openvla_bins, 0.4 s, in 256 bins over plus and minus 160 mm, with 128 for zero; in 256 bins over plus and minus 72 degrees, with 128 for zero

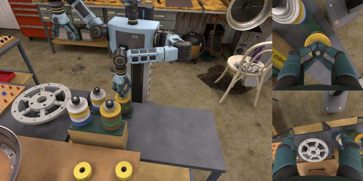R -403 -307 1000, 0 74 67, 96 20 -22, 112, tips 19 -66 131, 19 66 131, -19 66 131, -19 -66 131. L -77 7 974, -1 75 67, 73 -45 51, 1, tips 20 8 129, 19 -10 130, -19 -7 129, -19 8 130. Base. Camera 1610, 1 -74 -67

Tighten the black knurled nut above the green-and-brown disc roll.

128 128 128 128 128 128 255 128 128 128 128 128 128 128 128 128 128 128 128 128 127 128 128 144 142 62 128 140 130 128 114 130 128 113 130 128 142 130 128 128 128
